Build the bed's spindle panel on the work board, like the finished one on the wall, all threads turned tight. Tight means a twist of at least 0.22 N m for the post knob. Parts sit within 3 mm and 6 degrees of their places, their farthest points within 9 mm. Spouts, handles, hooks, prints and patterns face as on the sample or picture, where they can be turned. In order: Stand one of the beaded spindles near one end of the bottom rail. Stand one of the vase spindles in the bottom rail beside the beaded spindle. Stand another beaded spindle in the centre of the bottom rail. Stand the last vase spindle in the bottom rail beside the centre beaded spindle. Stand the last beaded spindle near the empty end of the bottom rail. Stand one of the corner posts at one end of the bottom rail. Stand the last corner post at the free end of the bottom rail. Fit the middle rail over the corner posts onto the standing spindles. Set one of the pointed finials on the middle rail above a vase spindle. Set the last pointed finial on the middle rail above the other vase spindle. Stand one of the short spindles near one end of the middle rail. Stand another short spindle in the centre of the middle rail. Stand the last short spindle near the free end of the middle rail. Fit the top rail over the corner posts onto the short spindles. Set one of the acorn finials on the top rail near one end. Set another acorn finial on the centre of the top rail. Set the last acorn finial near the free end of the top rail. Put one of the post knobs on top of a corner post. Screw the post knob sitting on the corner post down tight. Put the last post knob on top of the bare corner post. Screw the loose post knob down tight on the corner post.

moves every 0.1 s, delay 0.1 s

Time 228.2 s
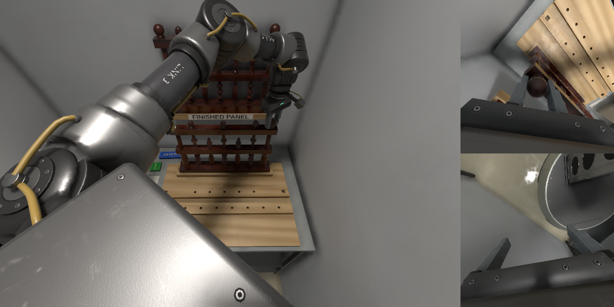C551 R550752175499600502423498564110e557629135 L542629393500600500417500444035e492538360 E539550

hold
L500499500
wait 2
L500499500500477500510
L500499500500454500509
L500499500500441500500
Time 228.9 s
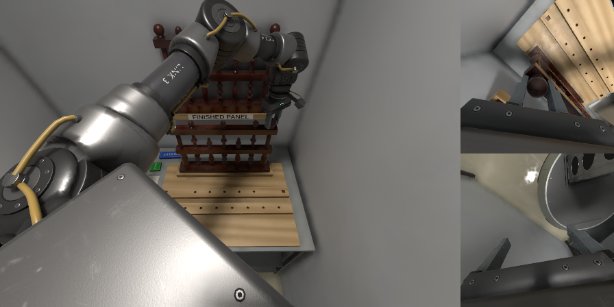C551 R550752175499600502423498564110e557629136 L542629393500600500429500429036e492540360 E539550

L499500500500441500500
L500501500500441500500e500507501
L500500500500441500500e500500500
L500500499500441500500e502498499
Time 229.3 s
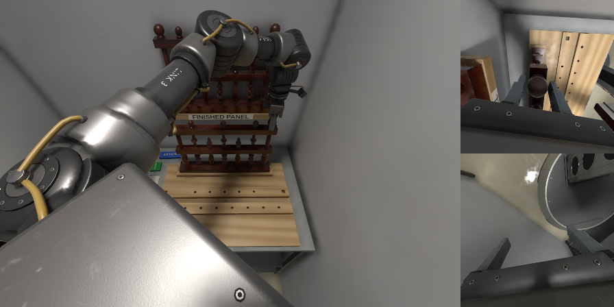C551 R550752175499600502423498564110e557629136 L542629393500600500503500400044e492543361 E539550

L500500499500440500500
L500500499500441500500e500501500
L500500500500440500500
L500499500500440500500e500500500
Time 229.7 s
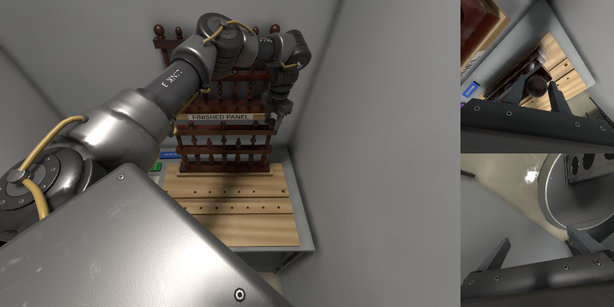C551 R550752175499600502423498564110e557629136 L542629393500600500575501434044e492543361 E539550

L500500500500448500486
L500500500500486500500
L500500500500528500500
L500500500500553500500e500486498
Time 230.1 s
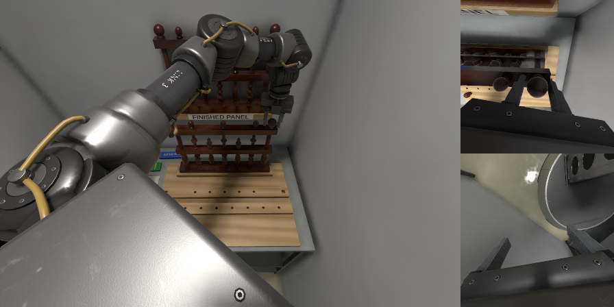C551 R550752175499600502423498564110e557629136 L542629393499600500596501472035e492544361 E539550

L500500500500559500500
L500500500500561500500
L500500500500560500500e500494499
L500500500500560500500e500499500
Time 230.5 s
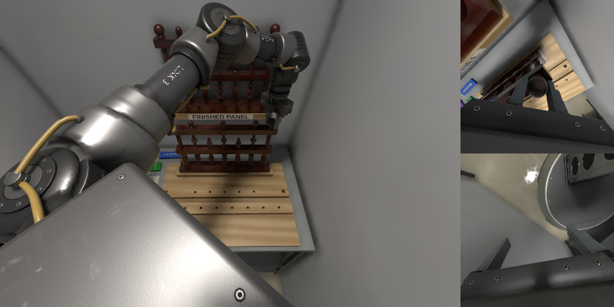C551 R550752175499600502423498564110e557629136 L542629393500600501546501411035e492539360 E539550

L500500500500557500500
L499500500500545500500e501500500
L499500500500531501500
L500500500500522501500
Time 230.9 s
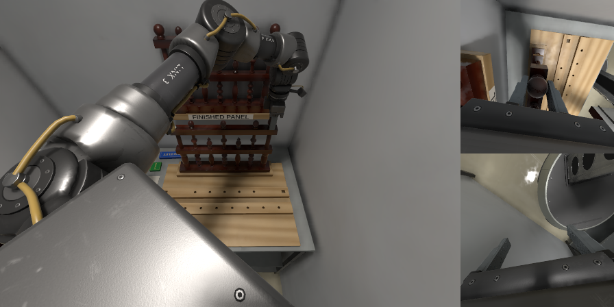C551 R550752175499600502423498564110e557629136 L542629393500600501479501402035e492538360 E539550

L500500500500520500500e501501500
L500500500500519500500
L500500500499522500500
L500500500499535500500e500501500
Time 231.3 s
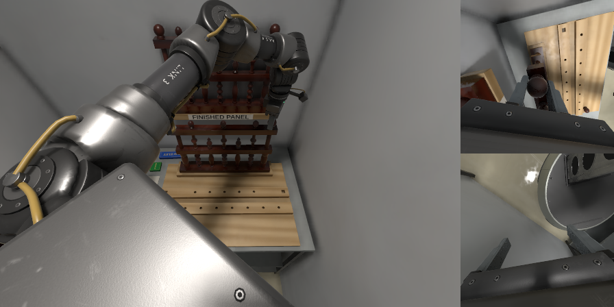C551 R550752175499600502423498564110e557629136 L542629393500600501453500412035e493538360 E539550

L500500499500542500510
L500500499500511500509e500505501
L499500500500472500500
L499500500500447500500
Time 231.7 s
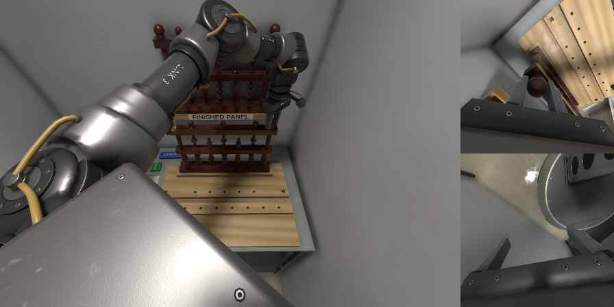C551 R550752175499600502423498564110e557629136 L542629393500600500430500428043e492540360 E539550

L499500500500441500500
L500500500500440500500e502507500
L500500500500440500500e500501500
L501499500500441500500e501497499
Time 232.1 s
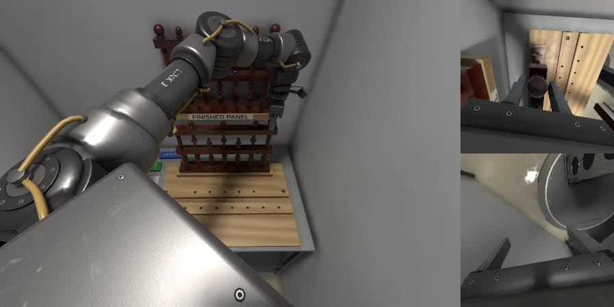C551 R550752175499600502423498564110e557629135 L541629393500600500503500400044e492543361 E539550

L501499499500441500500e500500500
L500500499500441500500e500500500
L499501500500441500500e500500500
L500500501500440500500
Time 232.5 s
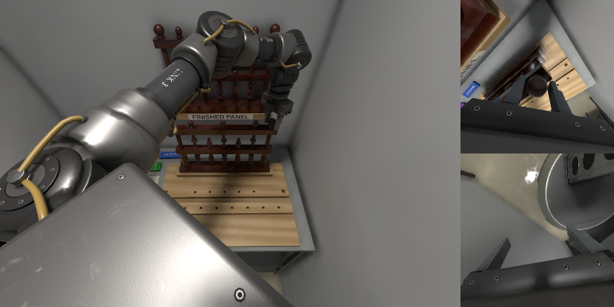C551 R550752175499600502423498564110e557629136 L542629393499600500575501434044e492543361 E539550

L500500500500448500486
L500500499500486500500e498501501
L500500500500528500500
L500499500500553500500
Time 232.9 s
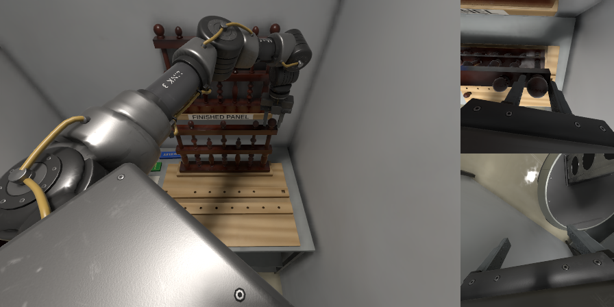C551 R550752175499600502423498564110e557629136 L542629393499600500596501472036e492543361 E539550

L500500499500560500500e500486498
L500500500500560500500
L499500500500560500500
L499500500500560500500e499497500
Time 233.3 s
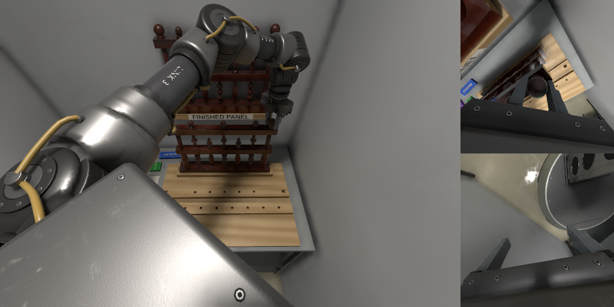C551 R550752175499600502423498564110e557629136 L542629393500600500546500411035e492539360 E539550

L499500500500560501500
L500500500500560501500e501503500
L500500500500559500500
L500500500499560500500e499504501
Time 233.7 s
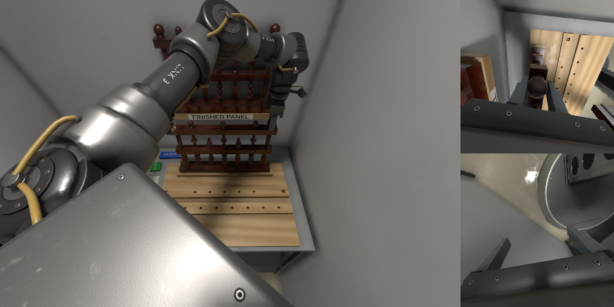C551 R550752175499600502423498564110e557629136 L542629393500600501467501406035e492538360 E539550

L500500500499556500500
L500500500500537501500
hold
hold
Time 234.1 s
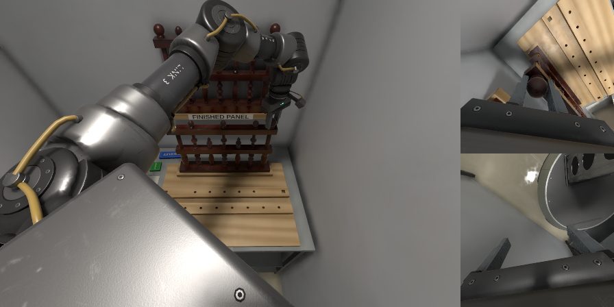C551 R550752175499600502423498564110e557629136 L542629393500600501417500444035e493538360 E539550

L500500500500500500500
hold
L499500500500488500510
L500500500500466500509
L500500500500449500500
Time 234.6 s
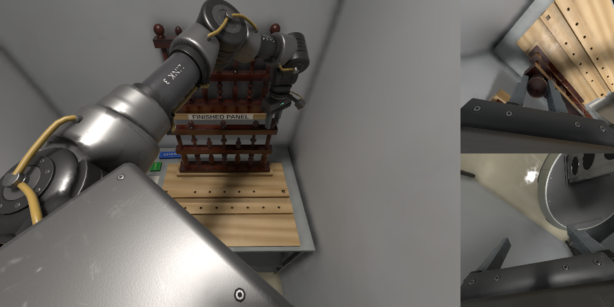C551 R550752175499600502423498564110e557629136 L542629393500600501424500435036e493539360 E539550

L500500500500441499500
L499500500500440500500e498508502
L499500500500440500500e501503500
L500500499500441500500e500500500
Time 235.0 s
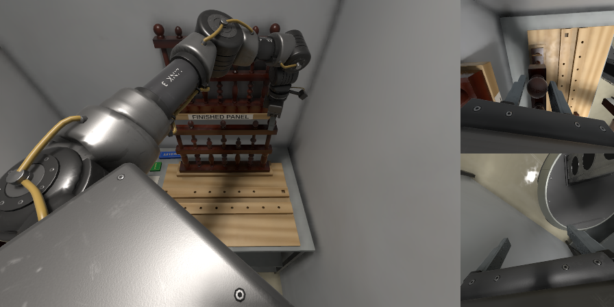C551 R550752175499600502423498564110e557629135 L542629393500600500492500400044e492543360 E539550

L501500499500440500500e498501501
L500499500500440500500e500500500
L500500500500441500500e500500500
L500500500500441500500e500500500
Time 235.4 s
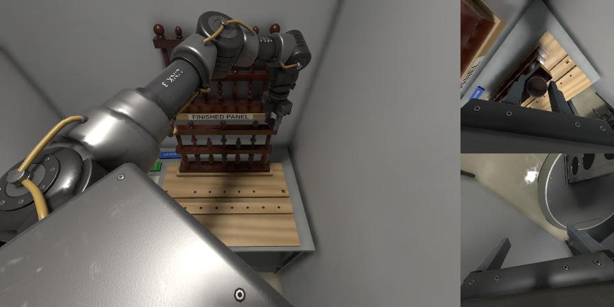C551 R550752175499600502423498564110e557629136 L541629393499600500568501427044e492543361 E539550

L500500500500441500500
L500499500500465500486
L500500500500509500500
L500500500500544500500
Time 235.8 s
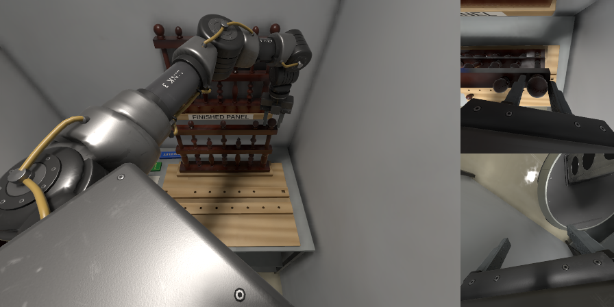C551 R550752175499600502423498564110e557629136 L542629393499600500598501478037e492544361 E539550

L500500500500558500500e500486498
L500500500500560500500
L500500500500559500500
L500500500500551500500e501496499
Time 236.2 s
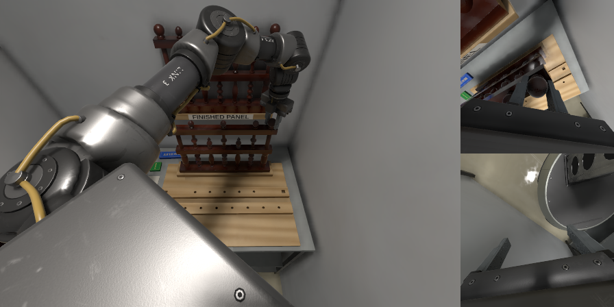C551 R550752175499600502423498564110e557629136 L542629393500600500555500416034e493539360 E539550

L500500500500537500500
L499500500500525500500
L499500500500520500500e501500500
L500500500500519500500
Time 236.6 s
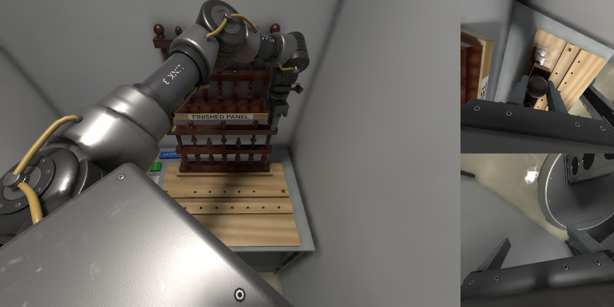C551 R550752175499600502423498564110e557629136 L542629393500600500508500400034e492538360 E539550

L500500500500519500500
L500500500500528500500e501502500
L500500500500543500500
L500500500500554501500e500502500
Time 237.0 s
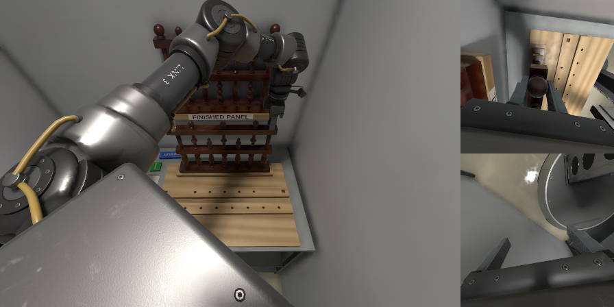C551 R550752175499600502423498564110e557629136 L542629393500600500474500403034e492539360 E539550

L500500500500559501500
L500500499500535500510
L499500499500492500500
L499500500500456500500
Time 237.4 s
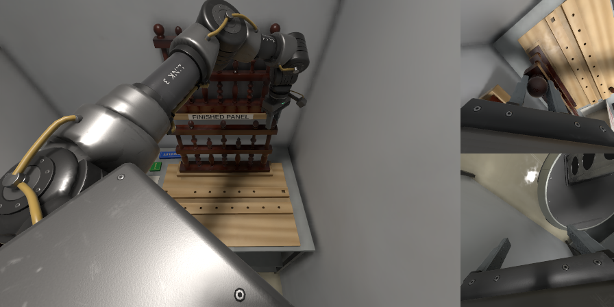C551 R550752175499600502423498564110e557629136 L542629393500600501425501433034e492538360 E539550

L500500500500442500500
L500500500500440500500
L500501500500441500500e500508501
L500501500500441500500e501503500
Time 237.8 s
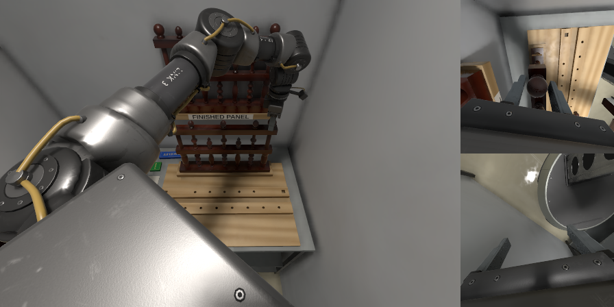C551 R550752175499600502423498564110e557629135 L542629393500600501493501400044e492543361 E539550

L500500500500440500500e500499500
L500499499500440499500e500499500
L500499500500440499500e500500500
L500500500500440500500
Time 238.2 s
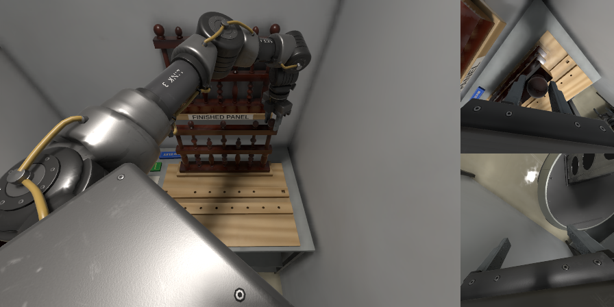C551 R550752175499600502423498564110e557629136 L542629393500600500568500427044e492543361 E539550

L500500500500441500500
L500500500500465500486
L500500500500509500500
L500500500500544500500e499488499
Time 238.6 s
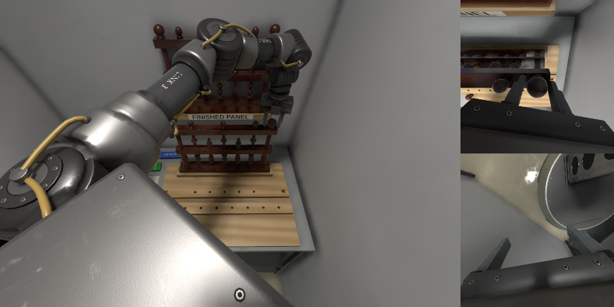C551 R550752175499600502423498564110e557629136 L542629393500600500598500478044e492546361 E539550

L500500499500557500500
L499500499500560500500
L500500500500560500500
L500500500500560501500
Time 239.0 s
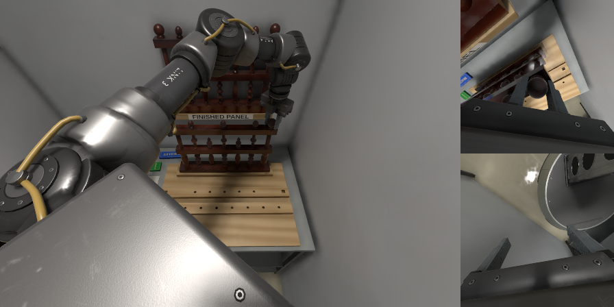C551 R550752175499600502423498564110e557629136 L542629393500600500555500417035e492540361 E539550

L500500500500560501500
L499500500500560500500e502497499
L499500500500560500500e499501501
L499500500500551500500
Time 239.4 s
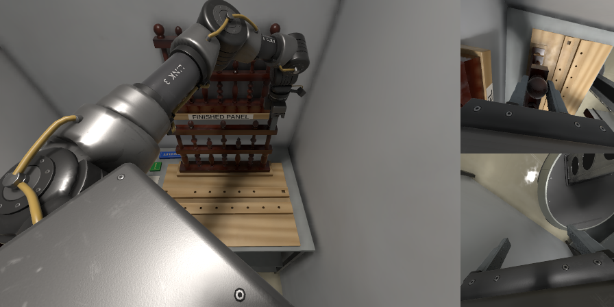C551 R550752175499600502423498564110e557629136 L542629393500600500476500403035e492539360 E539550

L499500501500537500500
L500500500500497500500
hold
hold
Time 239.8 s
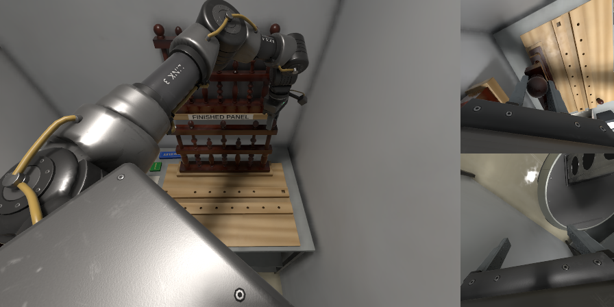C551 R550752175499600502423498564110e557629136 L542629393500600500451500413035e493539360 E539550

hold
hold
L500500500500499500490
hold
hold
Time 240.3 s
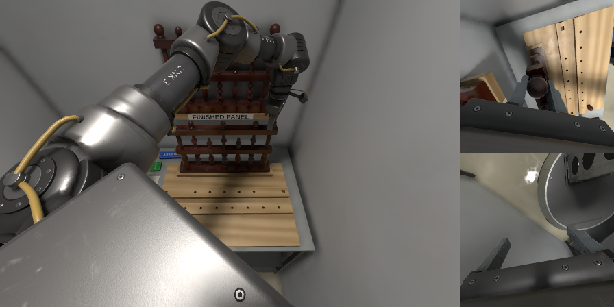C551 R550752175499600502423498564110e557629136 L542629393500600500454500411034e493539360 E539550

hold
L500500500500501500500
L500500500500506500500
L500500500500514500500
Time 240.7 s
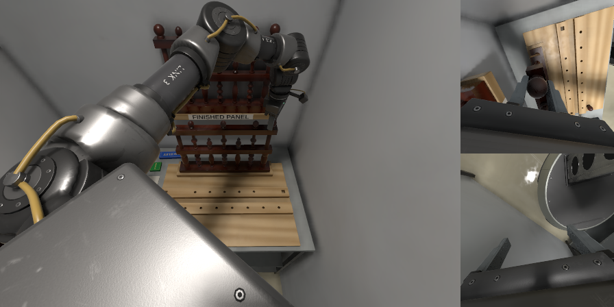C551 R550752175499600502423498564110e557629136 L542629393500600500452500412034e493539360 E539550

L500500500500520500500e500500500
L500500500500521500500
L499500500500515500500
L499500500500508500500
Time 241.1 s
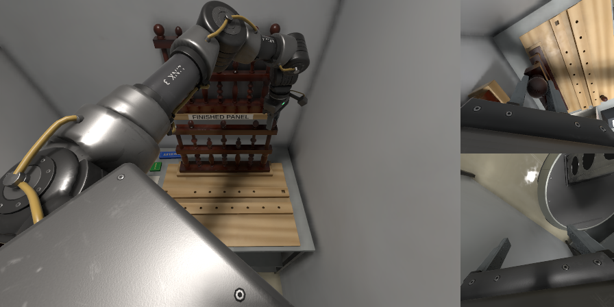C551 R550752175499600502423498564110e557629136 L542629393500600500433500425034e493539360 E539550

hold
hold
L500500500500502500514
hold
hold
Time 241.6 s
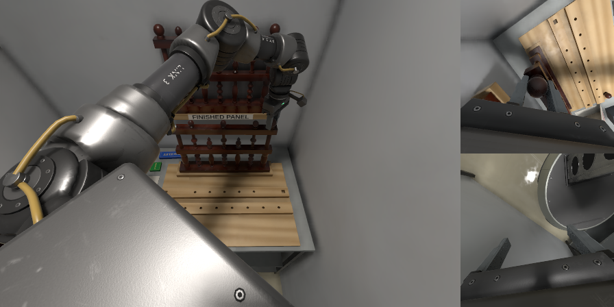C551 R550752175499600502423498564110e557629136 L542629393500600500432500427039e493539360 E539550

hold
hold
hold
L500499499500500500500
L500489499500496500500
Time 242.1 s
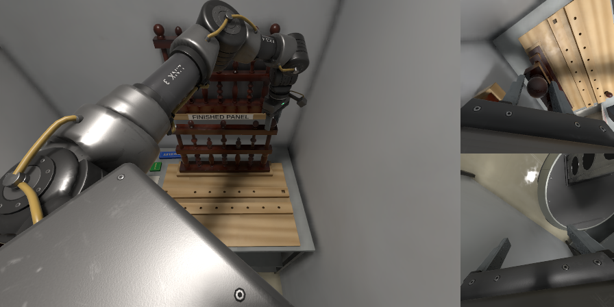C551 R550752175499600502423498564110e557629136 L542629393500600500431500428048e493539360 E539550

L500476499500491500503
L500466493500486500500
L499464484500483500500
L497476471500481500500
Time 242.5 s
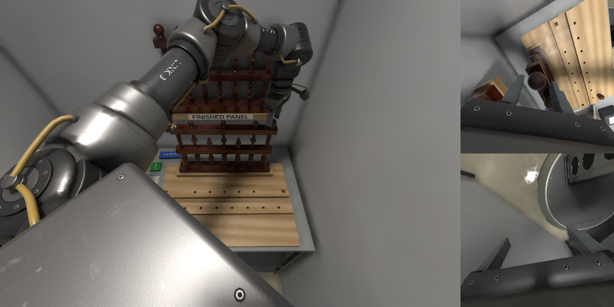C551 R550752175499600502423498564110e557629136 L542620391500600501441500419051e490532359 E539550

L492492461500480500500e476489507
L480511461500480500500e469495510
L467521468499480500500e462503513
L458529474499480500500
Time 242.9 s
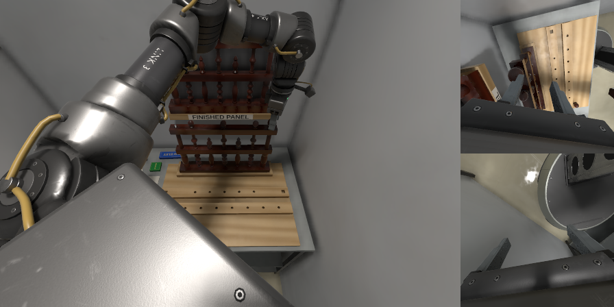C551 R550752175499600502423498564110e557629136 L537618377500600501465501406051e478530364 E539550

L455531477499480500500
L455531478499481500500
L455530478499481500500
L455530478500480500500e463518506
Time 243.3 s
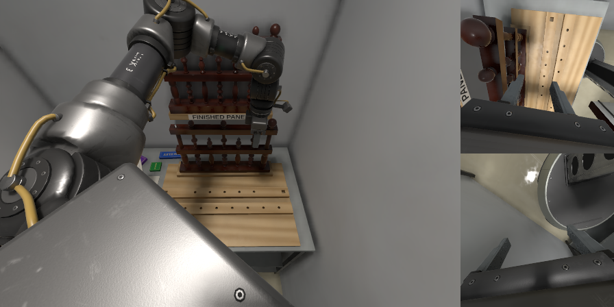C551 R550752175499600502423498564110e557629135 L519630368500600500492500400051e461538368 E539550

L455530478500480500500
L455531477500480500500
L455530478499480500500
L454531478499480500500
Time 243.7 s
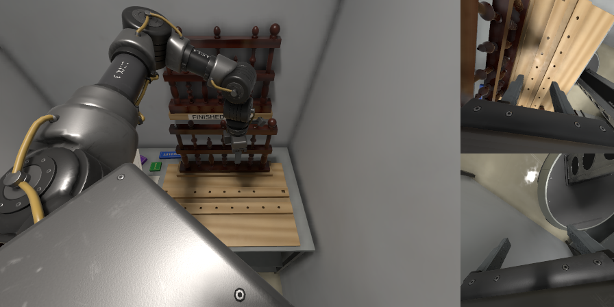C551 R550752175499600502423498564110e557629136 L501642359500600501520501402051e447546370 E539550

L454531478500480500500
L456530478500481500500
L456530477500481500500
L456530478500481500500
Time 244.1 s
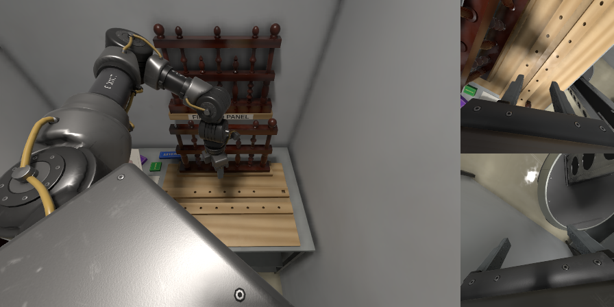C551 R550752175499600502423498564110e557629136 L483654351500600501545501411051e432556368 E539550

L455530478500480500500
L454530478500480500500
L455530478500480500500
L455530478500480500500
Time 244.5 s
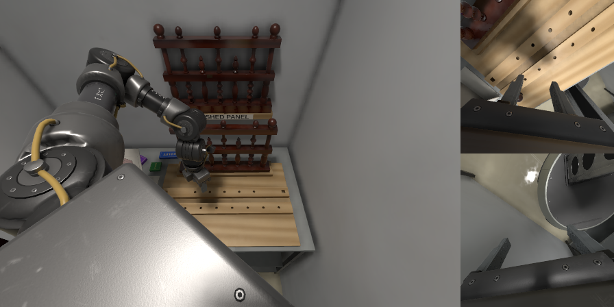C551 R550752175499600502423498564110e557629135 L465666342500600501568501427051e417565363 E539550

L455530478500480500500
L455530478500481500500e457515474
L455530478500481500500
L455529478500481499500
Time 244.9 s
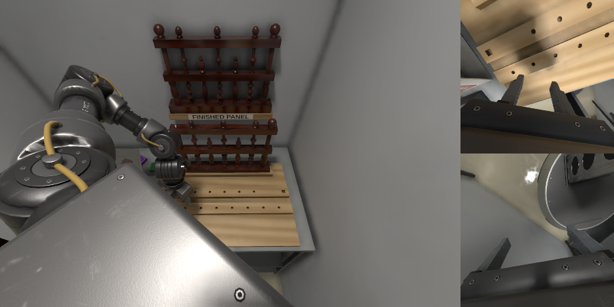C551 R550752175499600502423498564110e557629136 L447679333499600500585501448051e401571353 E539550

L456529479500481499500
L464527483500483500500
L476522488500487500500
L488514494500492499500
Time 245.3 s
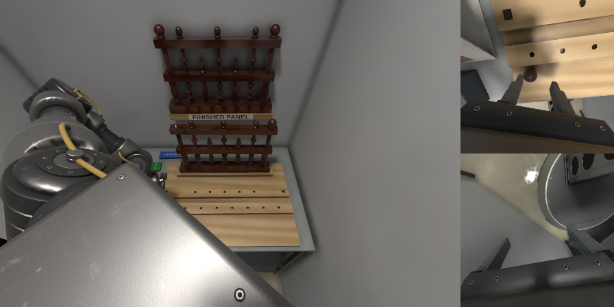C551 R550752175499600502423498564110e557629136 L432690326499600500595501470051e394573347 E539550

hold
L500501500
hold
hold
L501506500
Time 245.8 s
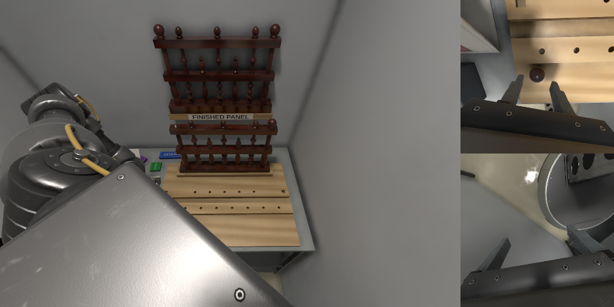C551 R550752175499600502423498564110e557629136 L429693325500600500597500475051e393574347 E539550

L501513501
L501519501
L500520501
L500519500
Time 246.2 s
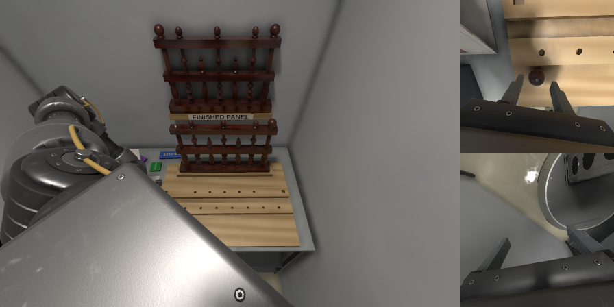C551 R550752175499600502423498564110e557629136 L429698325500600500597500475051e396578348 E539550

L500516500
L500510500
hold
hold
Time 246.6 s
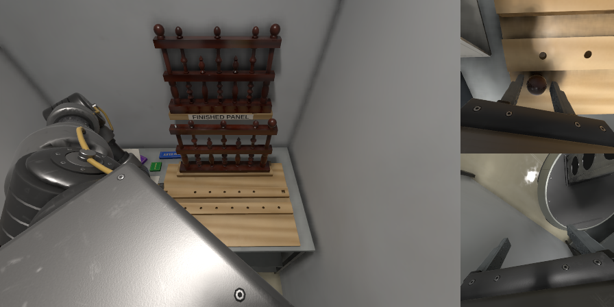C551 R550752175499600502423498564110e557629136 L429704325500600500597500475051e398582348 E539550

L500500499500500500460
L500500499500500500460
L500500500500500500460
L500500500500500500462
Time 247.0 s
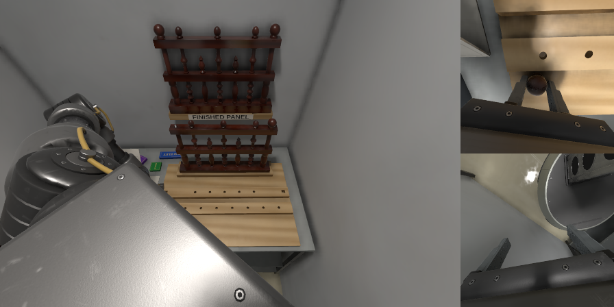C551 R550752175499600502423498564110e557629136 L429704325500600500597500475034e398582348 E539550

hold
hold
L500497500
L500485500500499500500
L501471501500498500500
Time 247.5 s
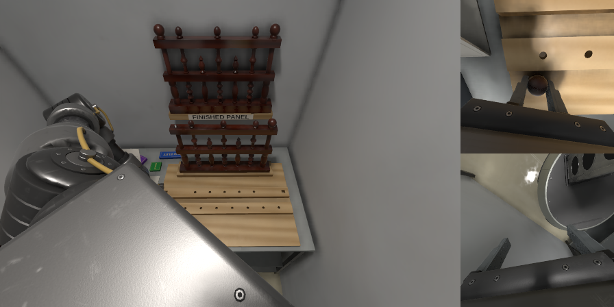C551 R550752175499600502423498564110e557629136 L429702325500600500597500475034e397580348 E539550

L501455503500496500500
L502446508500495500500
L504443515500494500500
L506445523500494501500
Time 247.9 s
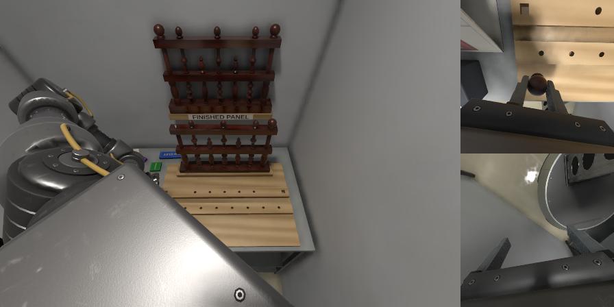C551 R550752175499600502423498564110e557629136 L430682328500600501598500481034e387567344 E539550

L508448531500494501500
L508452537500494501500
L509454541499494500500
L509456542499494500500
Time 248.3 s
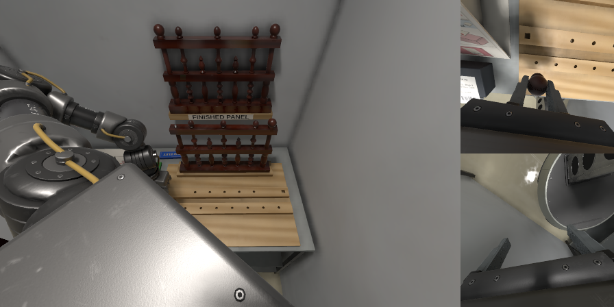C551 R550752175499600502423498564110e557629136 L433662341500600500599500489034e382558340 E539550

L509457542500494501500
L509457542500494501500
L511456543500494501500
L510458540500494500500
